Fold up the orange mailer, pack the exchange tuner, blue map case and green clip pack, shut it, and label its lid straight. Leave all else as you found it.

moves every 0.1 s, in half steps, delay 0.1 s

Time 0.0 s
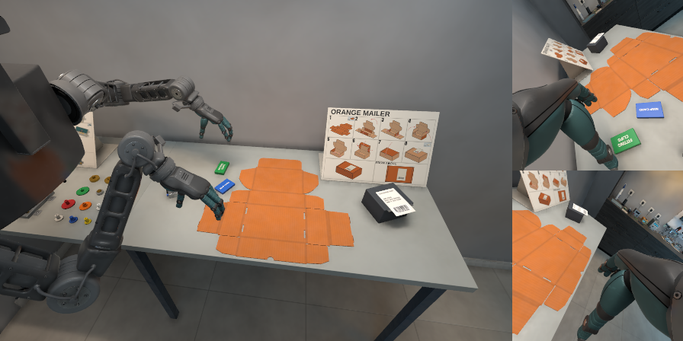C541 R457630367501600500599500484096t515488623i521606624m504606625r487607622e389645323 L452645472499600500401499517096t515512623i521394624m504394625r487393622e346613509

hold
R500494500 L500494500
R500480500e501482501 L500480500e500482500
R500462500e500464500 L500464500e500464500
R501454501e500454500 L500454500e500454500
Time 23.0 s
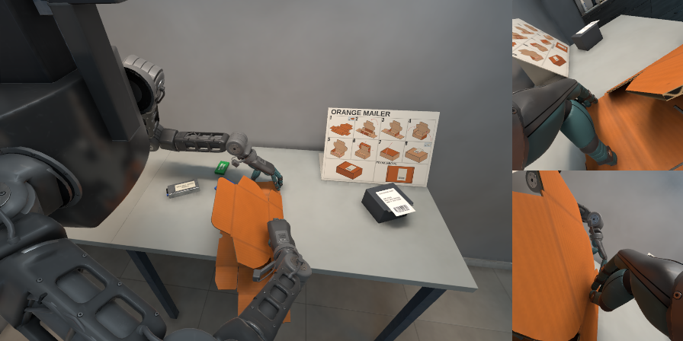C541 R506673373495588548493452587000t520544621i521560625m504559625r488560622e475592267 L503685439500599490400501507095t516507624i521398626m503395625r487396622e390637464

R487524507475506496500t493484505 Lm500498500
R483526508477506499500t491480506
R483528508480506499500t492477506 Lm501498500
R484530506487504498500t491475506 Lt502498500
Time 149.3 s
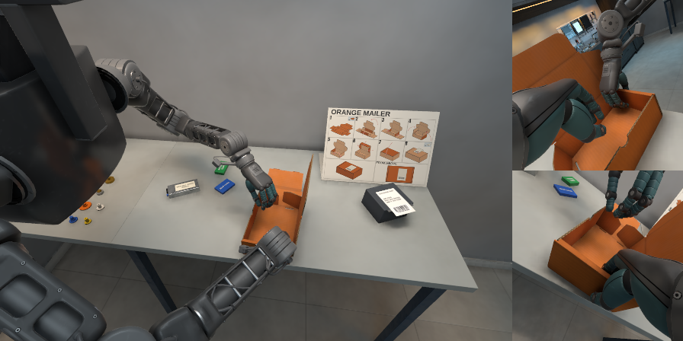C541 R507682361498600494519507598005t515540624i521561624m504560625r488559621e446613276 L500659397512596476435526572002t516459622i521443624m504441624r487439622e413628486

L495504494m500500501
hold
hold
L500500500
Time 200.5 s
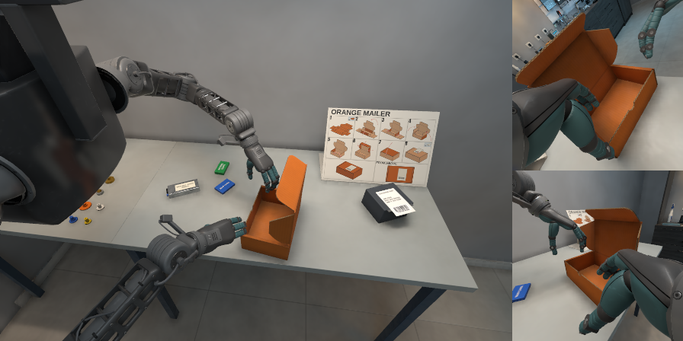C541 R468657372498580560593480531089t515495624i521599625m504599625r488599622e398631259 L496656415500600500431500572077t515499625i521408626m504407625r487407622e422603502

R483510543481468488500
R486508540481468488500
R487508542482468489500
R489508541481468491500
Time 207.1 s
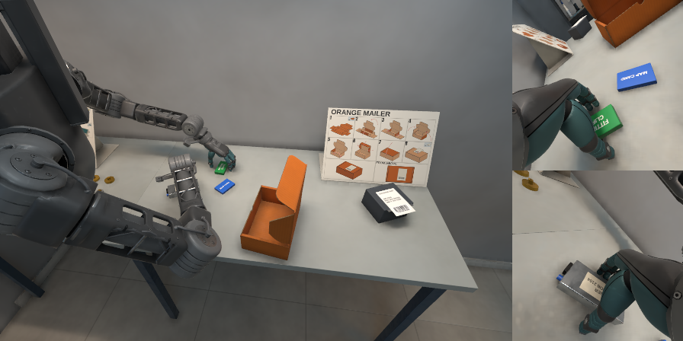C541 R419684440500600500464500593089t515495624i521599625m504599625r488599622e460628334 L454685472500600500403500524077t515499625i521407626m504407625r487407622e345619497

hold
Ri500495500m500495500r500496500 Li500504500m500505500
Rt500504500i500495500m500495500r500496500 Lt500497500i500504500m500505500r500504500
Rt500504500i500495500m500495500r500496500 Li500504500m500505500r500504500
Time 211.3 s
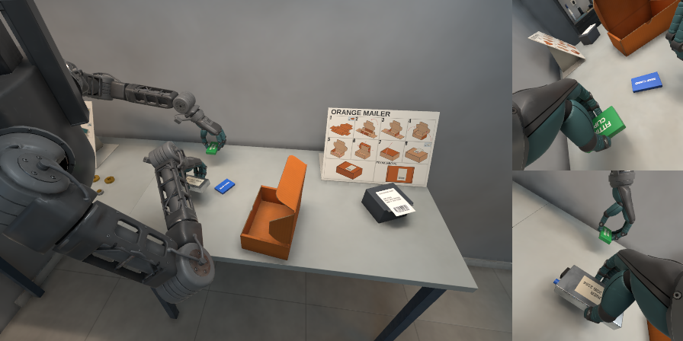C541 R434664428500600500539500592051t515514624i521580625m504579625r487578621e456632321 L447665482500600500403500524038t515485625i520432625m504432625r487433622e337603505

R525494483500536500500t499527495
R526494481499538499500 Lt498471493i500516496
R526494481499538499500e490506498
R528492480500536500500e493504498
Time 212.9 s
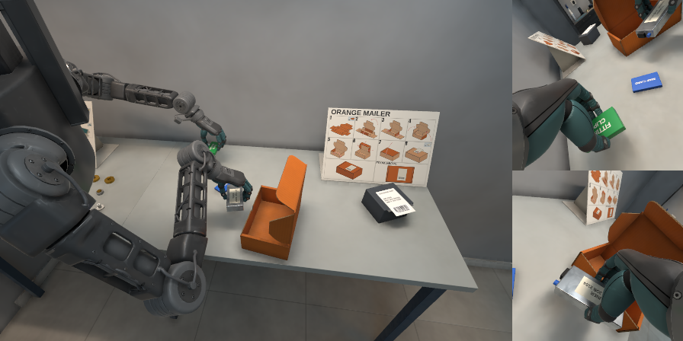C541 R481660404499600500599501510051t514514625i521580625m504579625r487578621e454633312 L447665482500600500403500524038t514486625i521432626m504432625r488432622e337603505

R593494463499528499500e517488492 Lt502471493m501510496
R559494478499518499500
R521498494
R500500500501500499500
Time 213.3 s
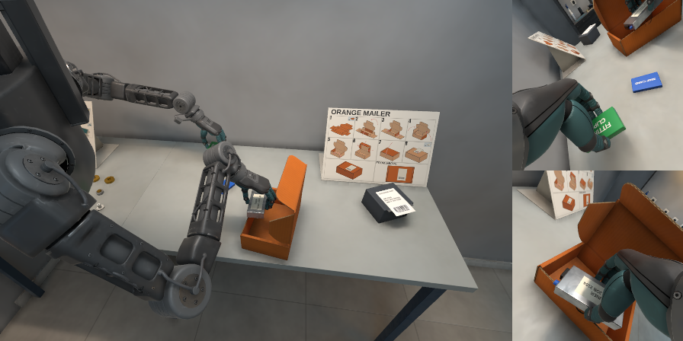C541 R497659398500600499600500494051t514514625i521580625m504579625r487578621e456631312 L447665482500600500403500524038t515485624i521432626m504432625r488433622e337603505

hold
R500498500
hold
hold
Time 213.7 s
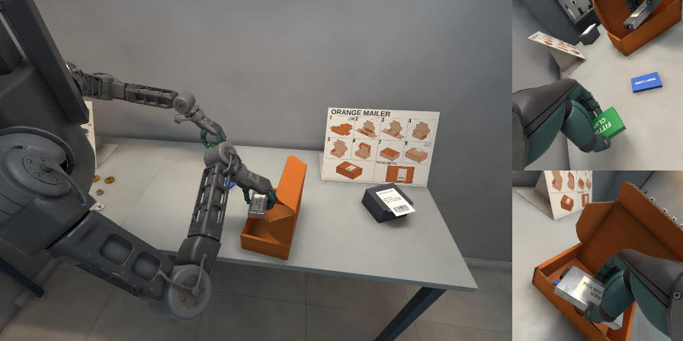C541 R497659398500600500600500494051t514514625i521580625m504579625r487578621e456631311 L447665482500600500403500524038t515485624i521432626m504432625r488433622e337603505

R534518490
R566540483
R562562481
R536576489t501527494i500488499
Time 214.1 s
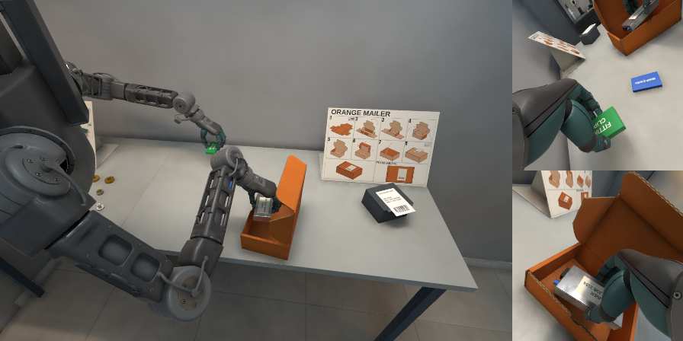C541 R505665396500600500600500494051t514514625i521580625m504579625r487578621e456631309 L447665482500600500403500524038t515485624i521432626m504432625r488433622e337603505

R516576494
R511566498t501521496i500491499m501492498r500497500e493504498 Lt502471493
R507550499t500507500i500497500m500497500r500499500
R504538499t500499500i500501500m500501500r500501500
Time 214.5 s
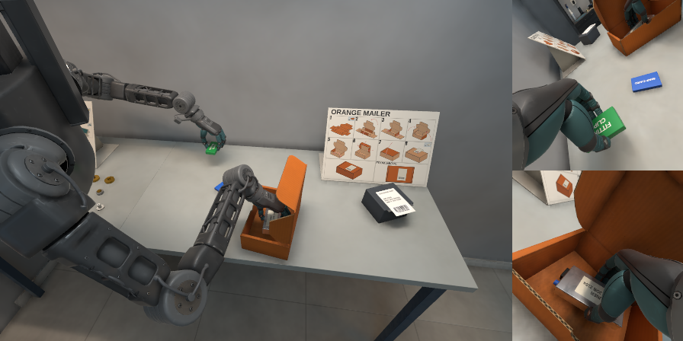C541 R508678395500600500600500494051t515514625i521580626m504579625r487578621e455632309 L447665482500600500403500524038t515485624i521432626m504432625r488433622e337603505

R499522499t500497500i500503500m500503500r500503500
R497510500t500496500i500505500m500505500r500505500
Rt500489500i500512500m500512500r500512500
Rt500492500i500508500m500509500r500510500
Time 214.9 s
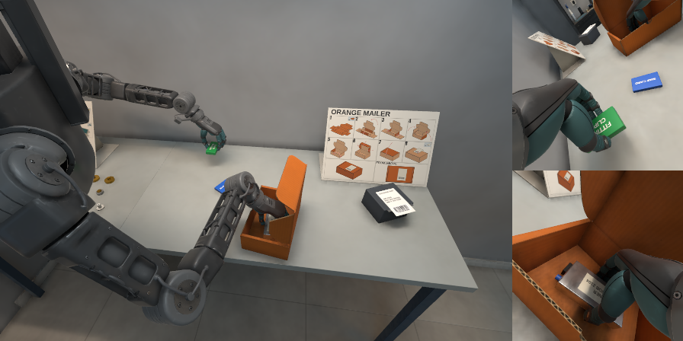C541 R509684394500600500600500494059t515509625i521584626m504583626r487582622e454632309 L447665482500600500403500524038t515485624i521432626m504432625r488433622e337603505

Rt500496500i500504500
hold
Ri500499500
Rm500499500
R500492500 Lt501473495i500514496r500503499
R499454501 Lt501476496i500513497m500509497
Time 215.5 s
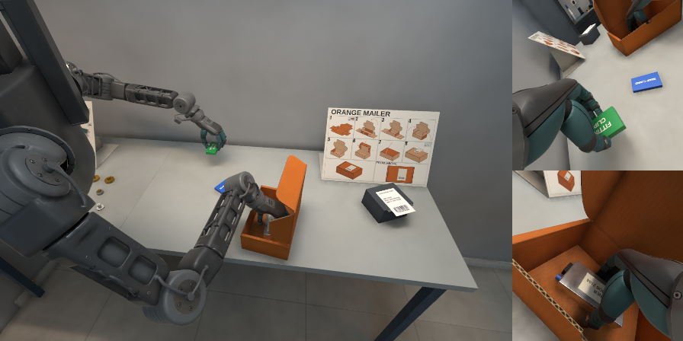C541 R509684395500600500600500494072t515503625i521590626m504591626r487590622e454632309 L447665482500600500403500524038t515485624i521432626m504432625r488433622e337603505

R496412501 Lt501477496i500512497m500508497r500502500
R481394506 Lt500479496i499511497
R458404514t500493500i500507500m500508500r500508500e515490510 Li499510497m500507497
R435434533499496501500t500484498i500516498m500517499r501513500e507498526 Lt500480497
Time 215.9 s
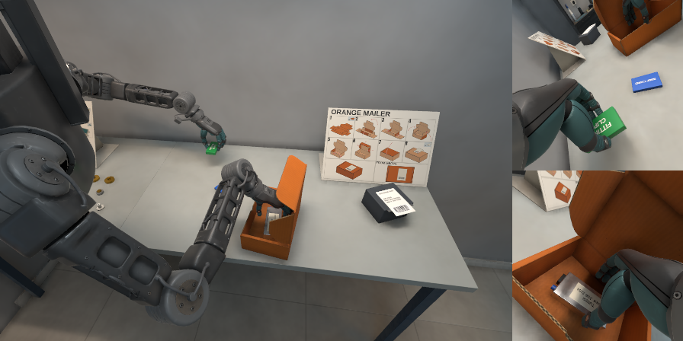C541 R506666395501600500600499494072t515503625i521590626m504590626r487591622e457630309 L447665482500600500403500524038t515486624i521432626m504433625r488433622e337603505

R422466551499494501500e497508541 Lt500481497i500509497
R422490572499490501500i500508499r500508500
R433500589500486500500m500502500r500505500 Li500509498m500507498
R441504595500484500500 Lt500482497
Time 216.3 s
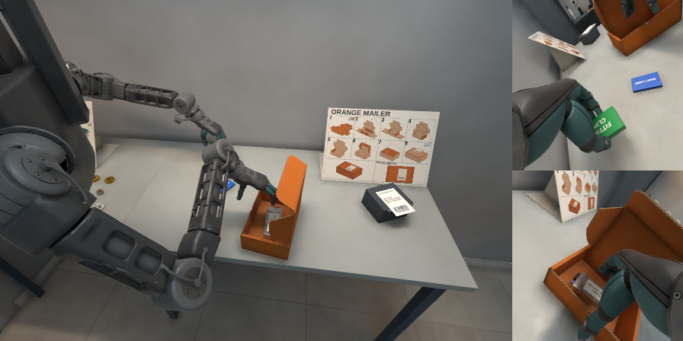C541 R492659405500600500600500498096t515488623i521606624m504606625r488604622e456632317 L447665482500600500403500524039t515486624i521432625m504433625r488433622e337603505

R441506595500482500500
R440506594500482500500e490498575
R440508591501480501500e490494569
R448508576501472501500
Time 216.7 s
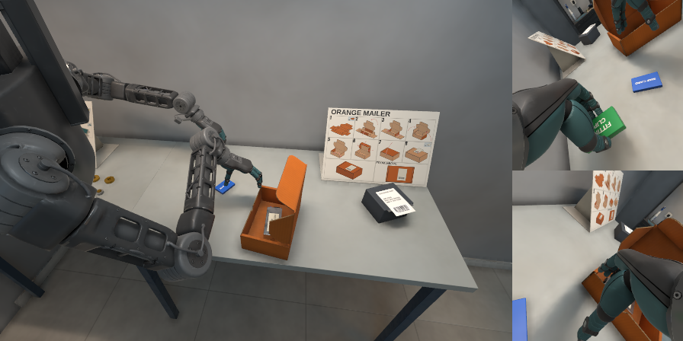C541 R479661428500600499599500512096t515487623i521606624m504606625r488607622e453632337 L447665482500600500403500524039t515486624i521432626m504432625r488433622e337603505

R452510558500466500500
R460514540500462500500
R468512530501460501500
R472512520501462501500
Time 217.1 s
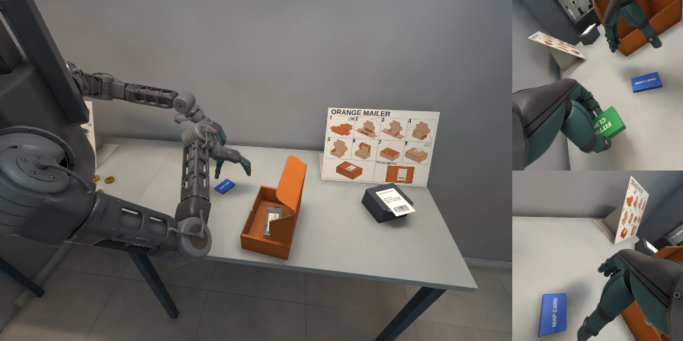C541 R469663440500600499593500537096t515487623i521606624m504606625r488607622e453632340 L447665482500600500403500524039t515486624i521432626m504432625r488433622e337603505

R474512519501462501500 L500498500
R472514517500462500500
R472512517500462500500e515492489
R472512517501462501500
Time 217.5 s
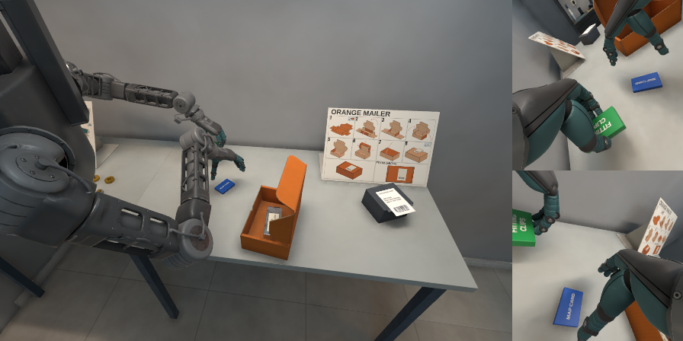C541 R463666444500600499579500561096t515487623i521606624m504606625r488607622e454631338 L447664482500600500403500524039t515486624i521432626m504432625r488433622e336603505

R477510516501464501500
R485506511500476500500
hold
hold
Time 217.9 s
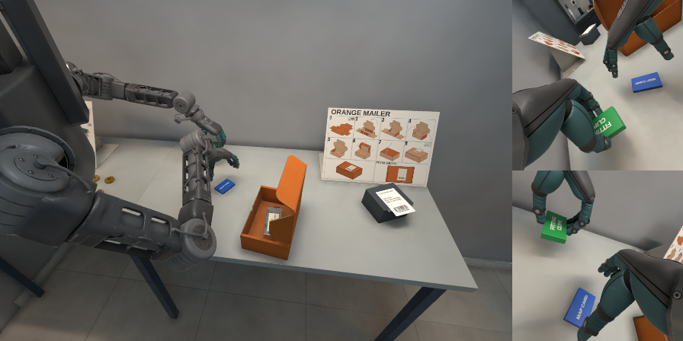C541 R459667446500600500565500576096t515487623i521606624m504606625r488607622e456630338 L447664482500600500403500524039t515486624i521432626m504432625r488433622e336603505

hold
hold
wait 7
Lt499482498m501507497
hold
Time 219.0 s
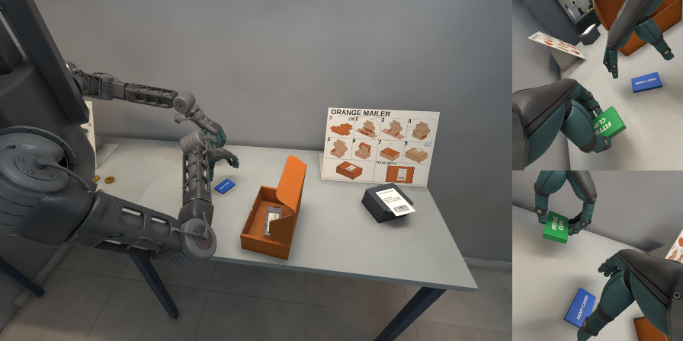C541 R459667446500600500565500576096t515487623i521606624m504606625r488607622e456630338 L447664482500600500403500524039t515486624i521432626m504432625r488433622e337603505

hold
hold
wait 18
Lt501482497i499508498r500503499
hold
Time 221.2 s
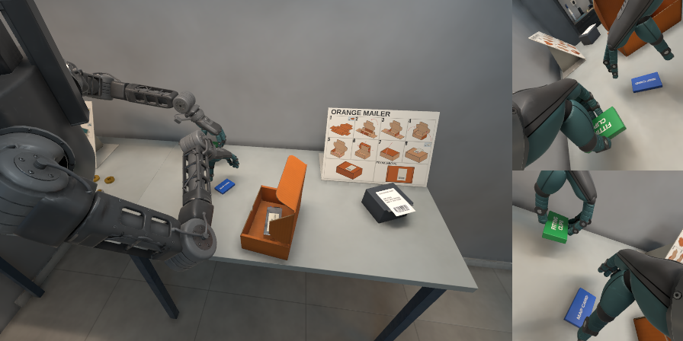C541 R459667446500600500565500576096t515487623i521606624m504606625r488607622e456630338 L447664482500600500403500524039t515487625i521432625m504433625r488433622e337603505

hold
hold
hold
R497532497
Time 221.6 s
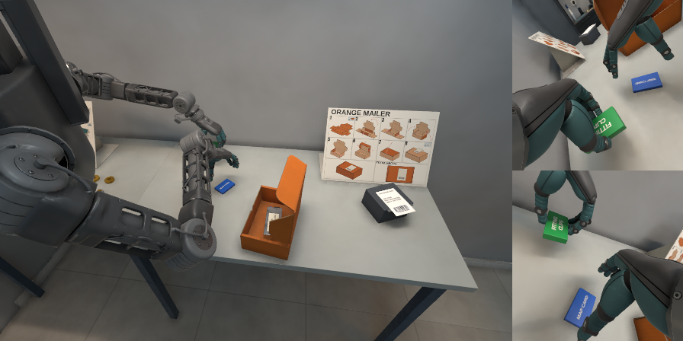C541 R459667446500600500565500576096t515487623i521606624m504606625r488607622e456630338 L447664482500600500403500524039t516486625i521432625m504433625r487434622e337603505

R496562493
R495568491
R497552494
R500544500
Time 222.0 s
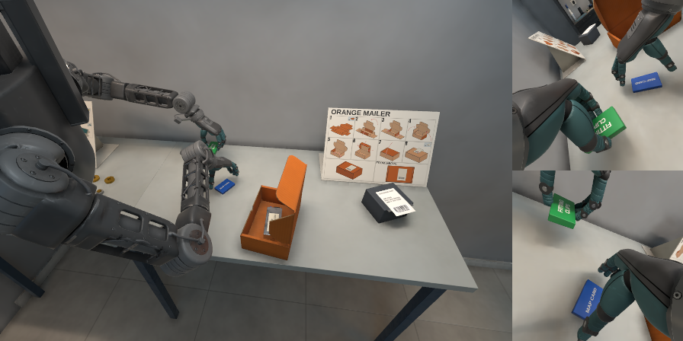C541 R458679445500600499564500576096t515487623i521606624m504606625r488607622e453633335 L447664482500600500403500524039t516486625i521432625m504433625r487434622e336603505

R500540500e496504498
R500526500
hold
R500500500
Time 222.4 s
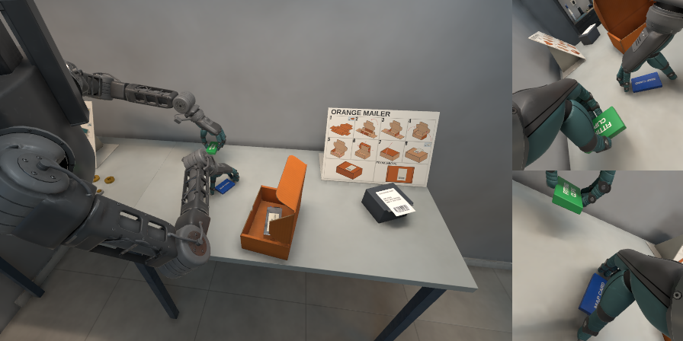C541 R459685445500600500565500576096t515487623i521606624m504606625r488607622e452633335 L447664482500600500403500524039t516486625i521432625m504433625r487434622e336603505

Rt500510501i500492501m500495500r500495500 Lt499482498r501501500
hold
Rt500509501i500493500m500494500r500496500
Rt500507500i500495500m500494500r500496500
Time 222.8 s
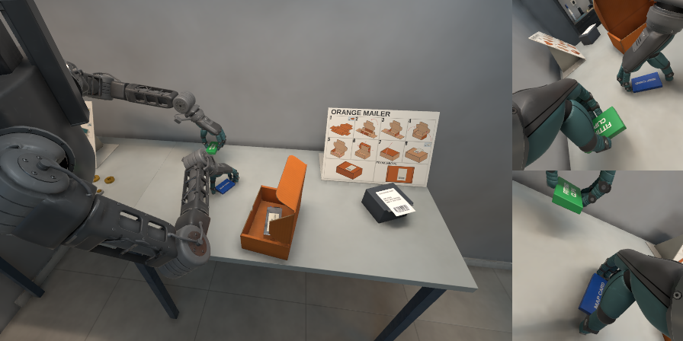C541 R459685445500600500565500576088t515497624i521597625m504602625r488602622e452634335 L447664482500600500403500524039t515487625i521432625m504433625r488433622e336603505

Rt500507500i500494500m500494500r500496500
Rt500506500i500494500m500494500r500496500
Rt500507500i500494500m500494500r500496500
Rt500507500i500494500m500494500r500496500
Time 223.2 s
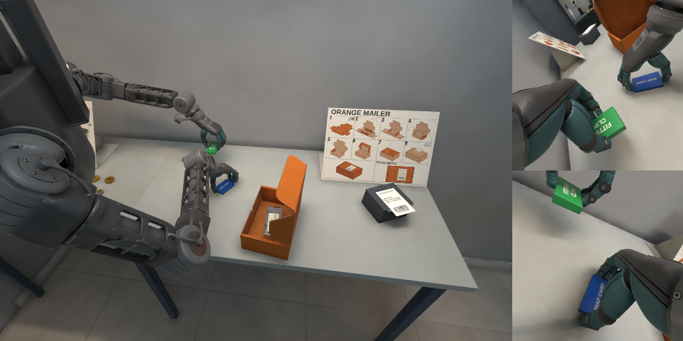C541 R459685445500600500565500576074t515504624i521591625m504594625r488597622e452634335 L447664482500600500403500524039t515487625i521432625m504433625r488433622e336603505

Rt500502500i500499500m500495500r500496500
Rm500495500r500495500
Rt500504500i500497500m500499500r500491500
Rt501510500i500494500m500499500r500492500
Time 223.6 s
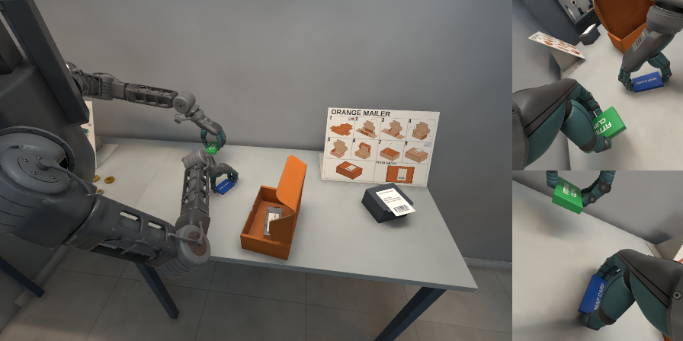C541 R459685445500600500565500576072t515504624i521591625m504591625r488592622e452634335 L447664482500600500403500524039t515487625i521432625m504433625r488433622e336603505

Rt501516500i500491500m500498500r500499500
Rt500518500i500491501m500496501r500499500
Rt500518499i500490500m500496500
hold
Ri500489500
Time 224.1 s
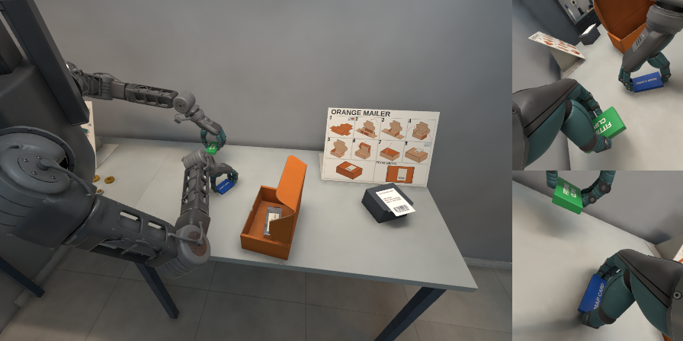C541 R459685445500600500565500576069t515506624i521590625m504591625r488591622e452634335 L447664482500600500403500524039t515487625i521432625m504433625r488433622e336603505

Rt499517499
hold
R500496500
R500476500
R501450499
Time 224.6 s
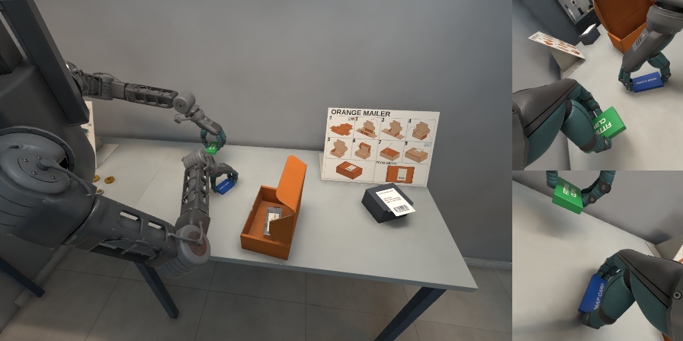C541 R458684445500600499565500576069t515506624i521590625m504591625r488591622e452633335 L447664482500600500403500524039t515487625i521432625m504433625r488433622e336603505

R506422495500502500500
R513406485500506500500
R533414462500512500500e529482476
R551434437500520500500e530484453
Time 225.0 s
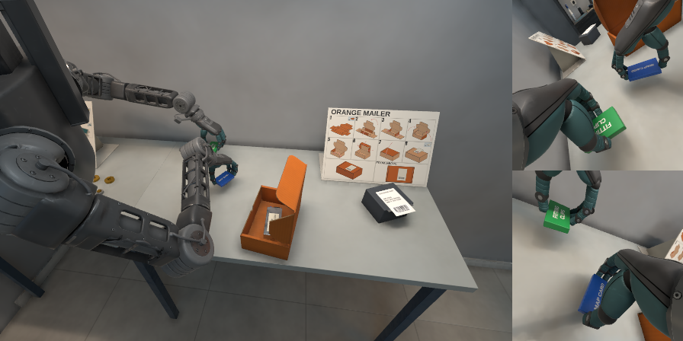C541 R460670444500600500566500575069t515506624i521590625m504591625r488591622e455631335 L447664482500600500403500524039t515487625i521432625m504433625r488433622e336603505

R562450423500526500500e525488444
R562458423500528500500e518490445
R561470436500532500500e510492458
R557482447499538501500
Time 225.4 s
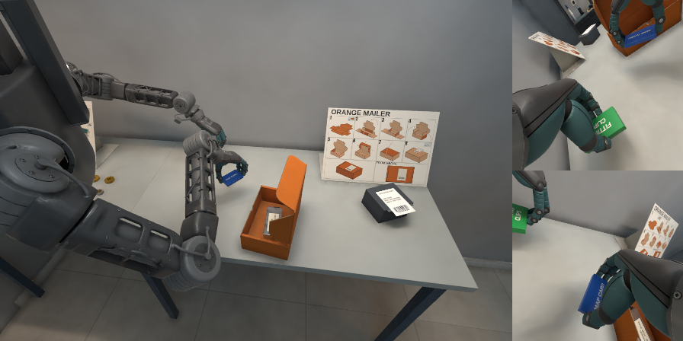C541 R473657427500600501579499561069t515506624i521590625m504591625r488591622e461628322 L447664482500600500403500524039t515487625i521432625m504433625r488433622e336603505

R553496460499540501500
R548504466499538499500
R545508472499538499500
R545508475500540500500
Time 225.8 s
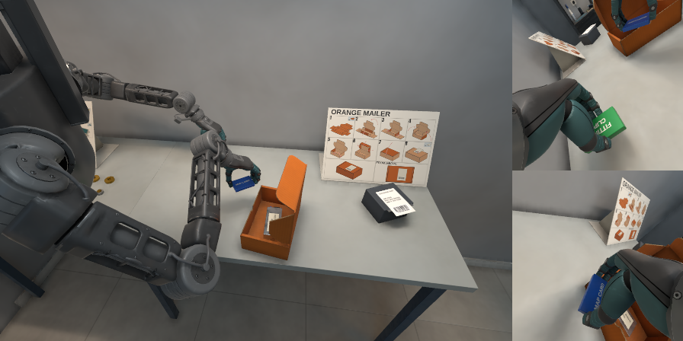C541 R482656419500600500592500539069t514506624i521590625m504591625r488591622e460629320 L447664482500600500403500524039t515487625i521432625m504433625r488433622e336603505

R542510478500540500500
R542512478499538499500
R541512476499538499500
R541510476499536499500e501500510
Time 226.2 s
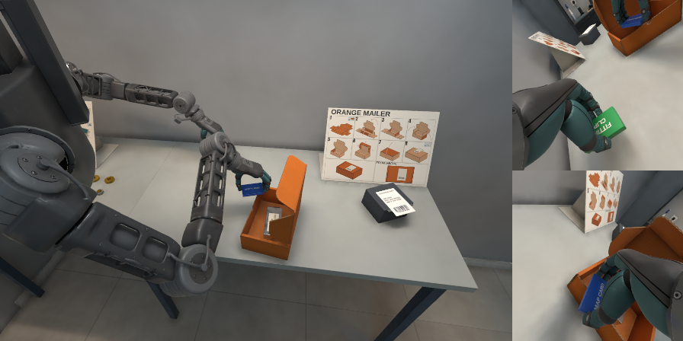C541 R491658414500600500599500512069t515506624i521590625m504591625r488591622e458630322 L447664482500600500403500524039t515487625i521432625m504433625r488433622e337603505

R525506485500522500500e504498507
hold
R500500500
R499500501499500499500
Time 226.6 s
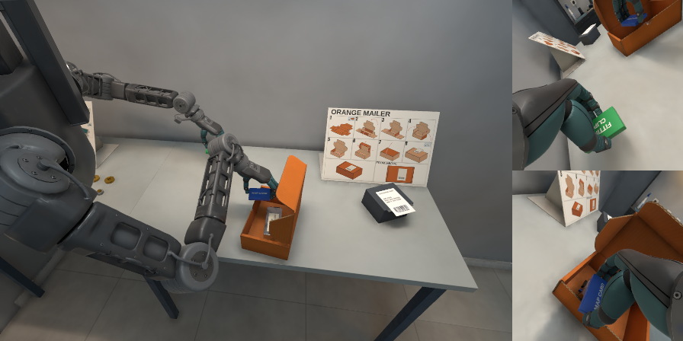C541 R497660411500600500600500494069t514506624i521590625m504591625r488591622e459630323 L447664482500600500403500524039t515487625i521432625m504433625r488433622e336603505

hold
hold
R537512487
R570528476
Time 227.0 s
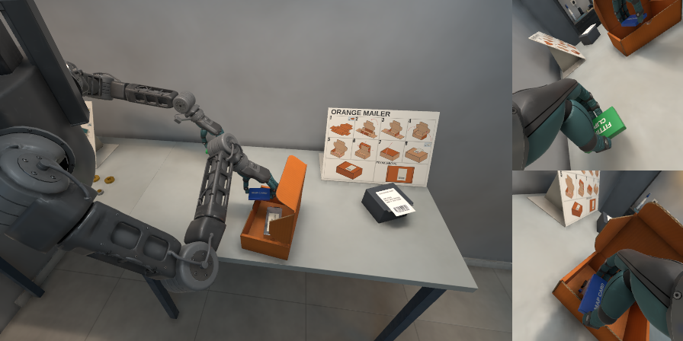C541 R497660411500600500600500495069t515506624i521590625m504591625r488591622e459630323 L447664482500600500403500524039t515487625i521432625m504433625r488433622e336603505

R572546474
R549560482
R526562493
R513552496t500513500i499492501r500498500
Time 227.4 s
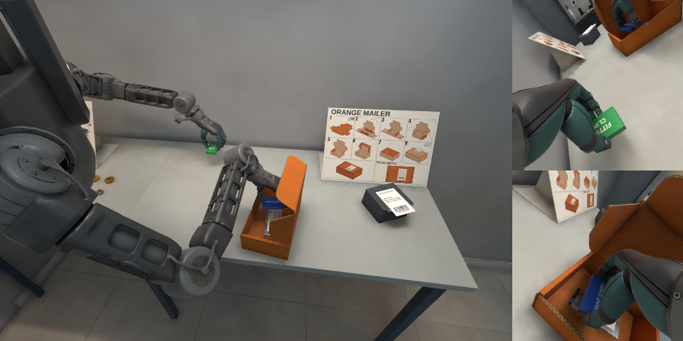C541 R510671406500600499600500494069t514506624i521590625m504591625r488591622e459630320 L447664482500600500403500524039t515487625i521432625m504433625r488433622e337603505

R504538499t500504500i500497500m500499500r500499500
R501528499t500499500i500501500m500501500r500501500e497500497
R500516500t500497500i500503500m500504500r500504500
Rt500496500i500505500m500506500r500506500
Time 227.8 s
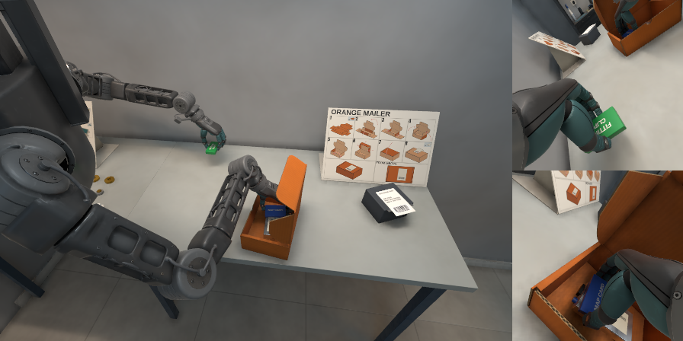C541 R511678406500600499600500494072t514504624i521591625m504592625r488592622e458630320 L447664482500600500403500524039t515487625i521432625m504433625r488433622e337603505

Rt500488500i500510500m500509500r500509500
Rt500491500i500507500m500505500r500505500
Ri500503500
Rt501500500
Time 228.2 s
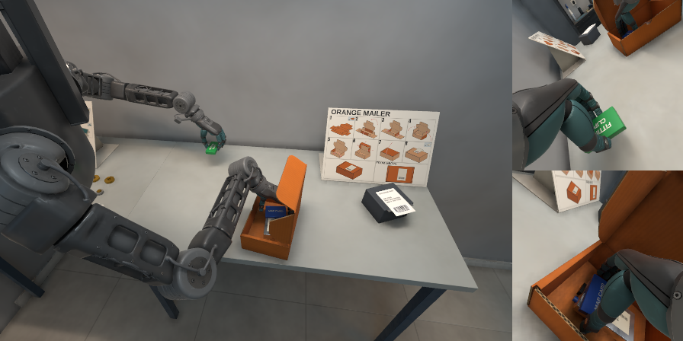C541 R511678406500600499600500494091t514494624i521600625m504600625r488600622e458630320 L447664482500600500403500524039t515487625i521432625m504433625r488433622e337603505

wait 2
R499458501
R491418502
R468410510
R441432516500500500500t500506500i500494500m500494500r500494500
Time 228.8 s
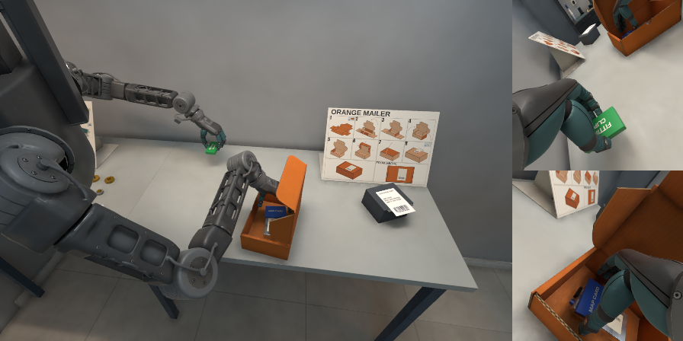C541 R510667406501600500600499494091t515494624i521599625m504599625r488600622e460629320 L447664482500600500403500524039t515487625i521432625m504433625r488433622e337603505

R420454508502494493500t500512500i500487500m500488500r500488500e495506491
R415470491501486486500t500512500i500488500m500488500r500488500e491506467
R420480470501480480500t500511500i500488500m500488500r500488500e489506444
R429482462502476476500t500512500i500488500m500488500r500488500e488502432
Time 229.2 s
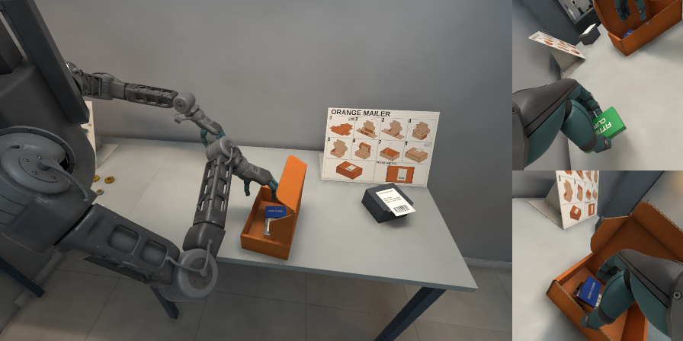C541 R494658406508600501600492501067t515506624i521587625m504588625r488588622e458630314 L447664482500600500403500524039t515487625i521432625m504433625r488433622e336603505

R434484458501476475500t500511500i500488500m500488500r500488500e489496429
R439484461501478477500t500510500i500493500m500489500r500493500e491492437 Lt500482497i501508498m499506498r499502499
R461490476501486486500t500508500i500495500m500495500r500495500
R486496491500494494500t500502500i500497500m500497500r500497500
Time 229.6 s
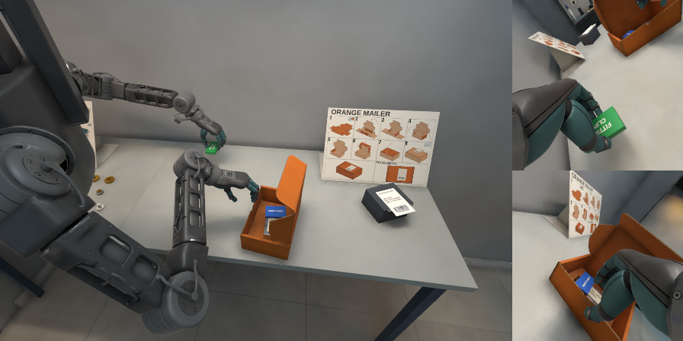C541 R481655399524597505595475517041t515518625i521574625m504573625r488575622e456629302 L447664482500600500403500524039t515486625i521432625m504433625r488433622e336603505

Rt500499500i500499500m501500500
Rt500503499i500497499m500498499
Rt500501500i500499500m500500501r500499500
Rt500506499i500497500m500499500
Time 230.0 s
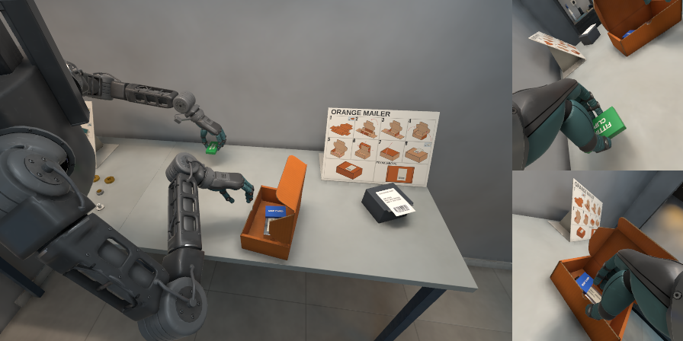C541 R481654398526597505595474518037t515520624i521572625m504572625r488573622e456629301 L447664482500600500403500524039t515486625i522432625m503433625r487433622e336603505

Rt500510498i500495499m500497499 B500500496
Rt499500500i500501500m500500499 B500500485
R500500500t500497501 B500501469
Rm500502501 B500501454
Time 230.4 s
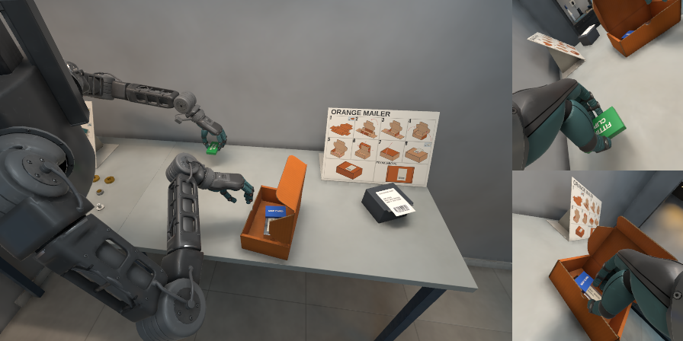C541 R481654395525597504595474515029t515526624i521569625m504570624r488572622e453629298 L450664480500600500404500527039t515486625i522432625m503433625r487433622e342603507

B499500441
Rt500499500 B499500432
B499501428
B499501428
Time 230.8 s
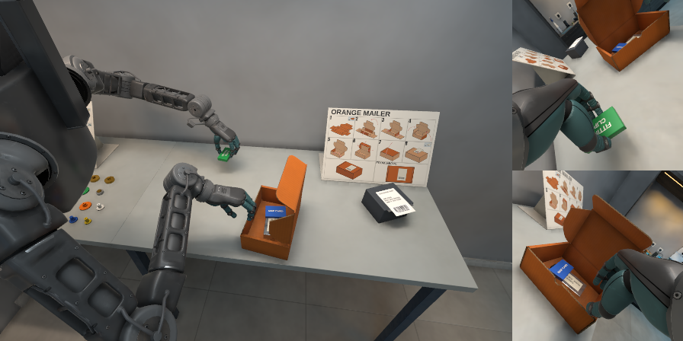C541 R483654375526597499597474498034t515523624i521571625m504572625r488572622e436629284 L467664464500600500410500544039t515486625i522432625m503433625r487433622e367603510

B499500433
B499500441
B500500452
B500500467
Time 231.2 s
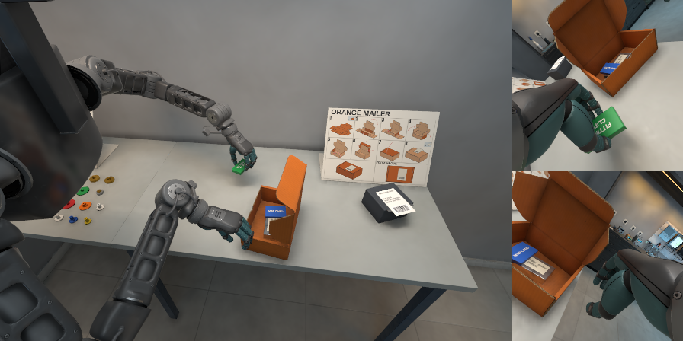C541 R481654354525597495595474480035t515522624i521571625m504572625r488572622e419629274 L482664444500600500420500560039t515486625i522432625m503433625r487433622e391603508

B500500484
hold
hold
hold
